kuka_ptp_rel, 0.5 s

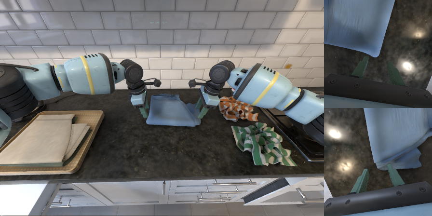R joints 99 36 -80 84 88 -86 -42, 557 -180 1018, 5 17 -98, 100 0 5, 50. L joints 115 21 -104 78 104 -71 -37, 559 77 1020, 5 -17 -98, -100 1 -5, 50. Torso joints 482. Base. Head 0 42. Camera 142 0 1411, 74 0 -67, 0 -100 0

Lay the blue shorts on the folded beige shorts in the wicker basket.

R: PTP_REL {A1 -1.45, A2 -1.73, A3 -0.87, A4 0.15, A5 -2.86, A6 2.34, A7 1.58}
L: PTP_REL {A1 -1.67, A2 -2.20, A3 -0.52, A4 -1.77, A5 -2.00, A6 1.57, A7 0.67}
L: GRIP(50.6)
